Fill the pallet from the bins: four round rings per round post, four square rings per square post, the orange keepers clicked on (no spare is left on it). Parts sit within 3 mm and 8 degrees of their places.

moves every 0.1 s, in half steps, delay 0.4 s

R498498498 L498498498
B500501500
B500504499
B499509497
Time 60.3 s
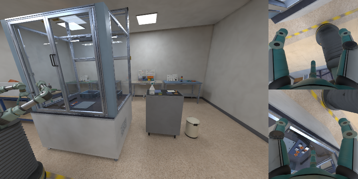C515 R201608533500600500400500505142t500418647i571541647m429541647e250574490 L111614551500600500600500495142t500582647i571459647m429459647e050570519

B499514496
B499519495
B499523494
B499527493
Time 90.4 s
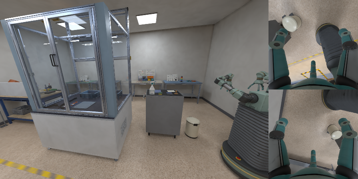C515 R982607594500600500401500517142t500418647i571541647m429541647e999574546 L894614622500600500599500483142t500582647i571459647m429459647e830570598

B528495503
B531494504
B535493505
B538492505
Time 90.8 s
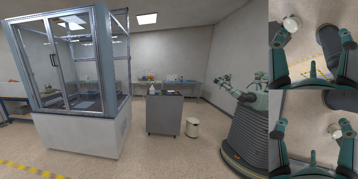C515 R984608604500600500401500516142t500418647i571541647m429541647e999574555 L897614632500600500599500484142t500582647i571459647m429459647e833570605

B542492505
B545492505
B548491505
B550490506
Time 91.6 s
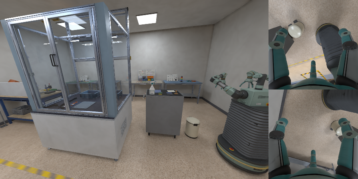C515 R994608641500600500401500513142t500418647i571541647m429541647e999574591 L905614666500600500599500487142t500582647i571459647m429459647e842570636

B559489507
B560488507
B560488507
B560488507
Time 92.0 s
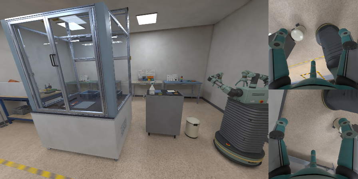C515 R998608662500600500401500511142t500418647i571541647m429541647e999574616 L910614685500600500599500489142t500582647i571459647m429459647e847570657

B560489507
B560489507
B559489507
B557489507
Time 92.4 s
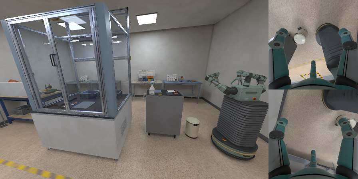C515 R999608689500600500400500509142t500418647i571541647m429541647e999574643 L915614710500600500600500491142t500582647i571459647m429459647e853570680

B556489507
B555489507
B553490506
B550490506
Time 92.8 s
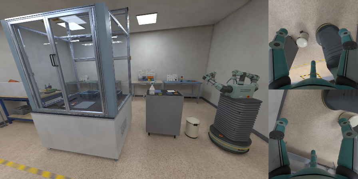C515 R999608715500600500400500507142t500418647i571541647m429541647e999574670 L919614734500600500600500493142t500582647i571459647m429459647e858569703

B548491506
B545491506
B542492505
B538493504
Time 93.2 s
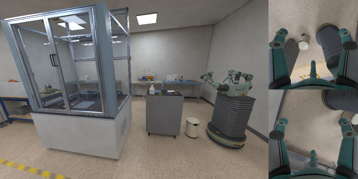C515 R999608738500600500400500505142t500418647i571541647m429541647e999574695 L923614756500600500600500495142t500582647i571459647m429459647e862569723

B535493504
B532494504
B528494503
B524495502
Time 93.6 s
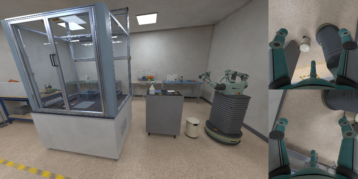C515 R999608757500600500400500504142t500418647i571541647m429541647e999574714 L926614774500600500600500496142t500582647i571459647m429459647e865569740

B520496503
B516497502
B511498501
B507499501
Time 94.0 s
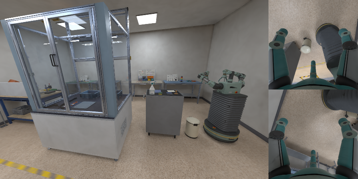C515 R999608771500600500400500503142t500418647i571541647m429541647e999574727 L927614786500600500600500498142t500582647i571459647m429459647e867569751

hold
B502500501
B503499502
B506499504
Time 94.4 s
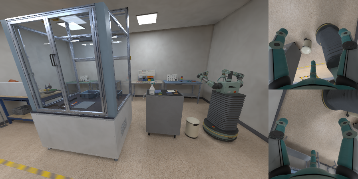C515 R999608775500600500400500502142t500418647i571541647m429541647e999574733 L928614790500600500600500498142t500582647i571459647m429459647e868569756

B509499506
B512499507
B515499509
B518499511
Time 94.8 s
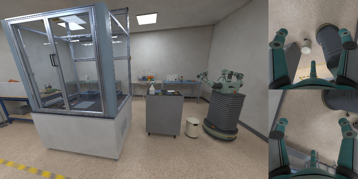C515 R999608776500600500400500502142t500418647i571541647m429541647e999574736 L927614791500600500600500499142t500582647i571459647m429459647e867570757

B520499513
B522498514
B525498516
B527498517
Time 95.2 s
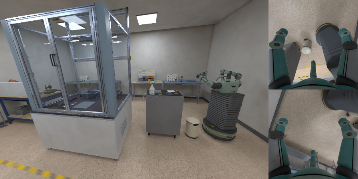C515 R999608785500600500400500499142t500418647i571541647m429541647e999574745 L925614797500600500600500501142t500582647i571459647m429459647e866570761

B530498519
B532497520
B535497522
B537498523
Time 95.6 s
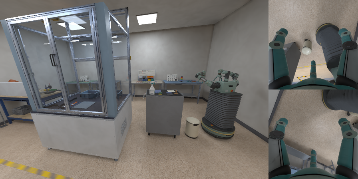C515 R999608798500600500400500495142t500418647i571541647m429541647e999574760 L920614806500600500600500506142t500582647i571459647m429459647e863570767

B539498525
B541497526
B543497527
B545497528
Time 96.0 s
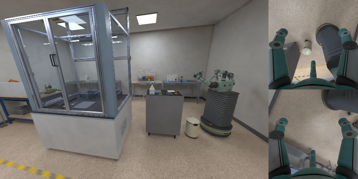C515 R999608816500600500401500488142t500418647i571541647m429541647e999574782 L913614818500600500599500512142t500582647i571459647m429459647e858570776

B547497529
B549497531
B550497532
B551497533
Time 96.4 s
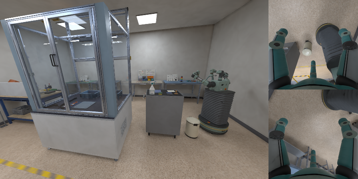C515 R994608837500600500402500480142t500418647i571541647m429541647e999574808 L902614832500600500598500520142t500582647i571459647m429459647e851570786

B553497533
B555497534
B556497535
B557496536
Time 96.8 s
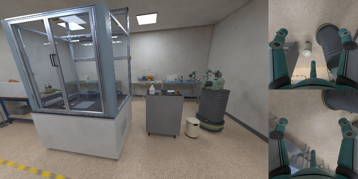C515 R979608862500600500404500471142t500418647i571541647m429541647e999574838 L889614848500600500596500529142t500582647i571459647m429459647e842570797

B558496537
B559497538
B559497538
B560497538
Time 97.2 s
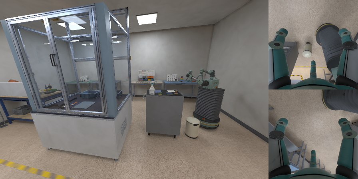C515 R961608887500600500408500462142t500418647i571541647m429541647e999574869 L872614864500600500592500539142t500582647i571459647m429459647e831570809

B561497538
B561497538
B561496539
B562496539
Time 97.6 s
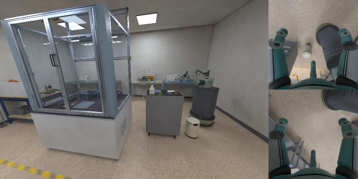C515 R938608912500600500413500452142t500418647i571541647m429541647e999574901 L852614879500600500587500549142t500582647i571459647m429459647e818570819

B562496539
B562497539
B562497539
B561497538
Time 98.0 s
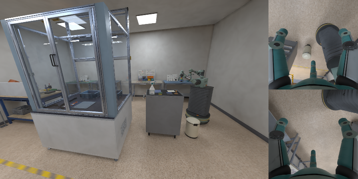C515 R912608935500600500419500442142t500418647i571541647m429541647e977574932 L830614893500600500581500558142t500582647i571459647m429459647e803570829

B560496538
B560496538
B560497538
B559497537
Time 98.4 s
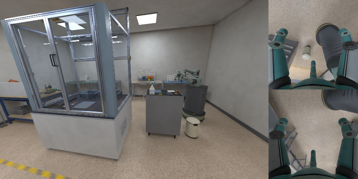C515 R879608957500600500427500432142t500418647i571541647m429541647e948574959 L804614905500600500573500568142t500582647i571459647m429459647e787570837

B558497536
B557497536
B555497535
B554496534
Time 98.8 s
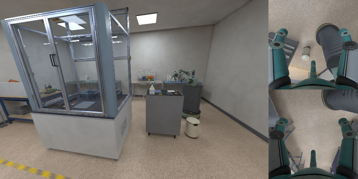C515 R853608970500600500434500425142t500418647i571541647m429541647e918574982 L784614911500600500566500575142t500582647i571459647m429459647e771569843

B553496533
B552497533
B550497532
B548497531
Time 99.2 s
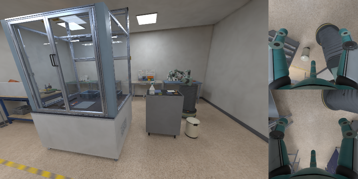C515 R824608982500600500442500419142t500418647i571541647m429541647e887574999 L761614916500600500558500582142t500582647i571459647m429459647e755570847

B546497529
B545497528
B543497527
B541498526
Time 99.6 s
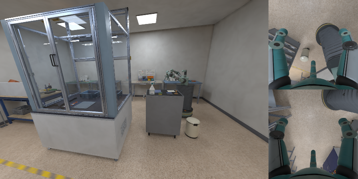C515 R796608990500600500450500413142t500418647i571541647m429541647e857574999 L740614918500600500550500587142t500582647i571459647m429459647e741569849

B539498524
B537497523
B534497522
B531498520
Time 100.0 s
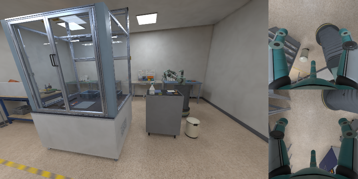C515 R773608995500600500457500410142t500418647i571541647m429541647e831574999 L722614919500600500543500590142t500582647i571459647m429459647e728569850

B529498518
B527498517
B525498516
B522498514
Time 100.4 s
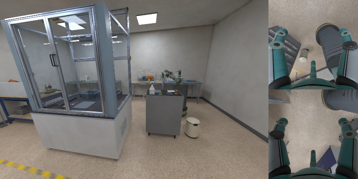C515 R753608997500600500463500407142t500418647i571541647m429541647e810574999 L707614918500600500537500593142t500582647i571459647m429459647e718569850

B520498512
B517499511
B514499509
B511499507
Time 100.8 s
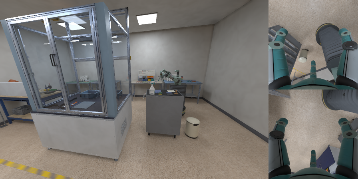C515 R739608998500600500467500406142t500418647i571541647m429541647e794574999 L697614917500600500532500595142t500582647i571459647m429459647e711569849

B509499506
B506500504
B504500502
hold
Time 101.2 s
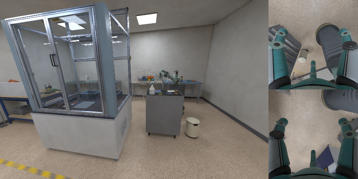C515 R730608998500600500470500405142t500418647i571541647m429541647e785574999 L691614916500600500530500595142t500582647i571459647m429459647e707569849

B504499503
B510498506
B516496510
B522495514
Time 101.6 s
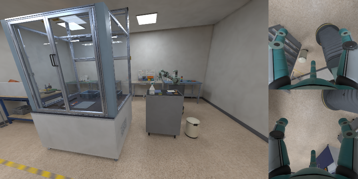C515 R728608998500600500471500404142t500418647i571541647m429541647e782574999 L689614916500600500529500596142t500582647i571459647m429459647e706569848

B528495517
B533494520
B537493523
B541492526
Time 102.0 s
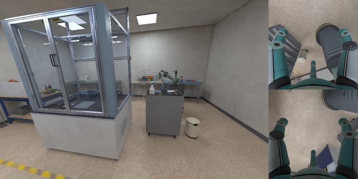C515 R720608999500600500473500404142t500418647i571541647m429541647e772574999 L683614915500600500526500596142t500582647i571459647m429459647e702570849

B545492528
B549491531
B552491533
B555490534
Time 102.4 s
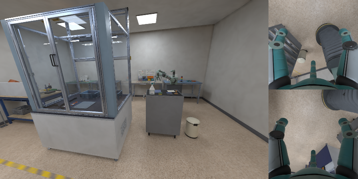C515 R700608999500600500480500402142t500418647i571541647m429541647e750574999 L669614914500600500520500598142t500582647i571459647m429459647e692570849

B556490535
B558490536
B558490536
B559490536
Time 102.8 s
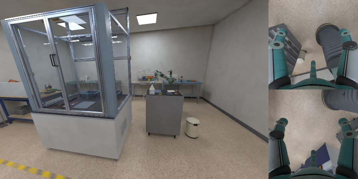C515 R672608999500600500489500401142t500418647i571541647m429541647e718574999 L649614910500600500511500599142t500582647i571459647m429459647e678570847

B558490537
B557490536
B555490534
B553491533
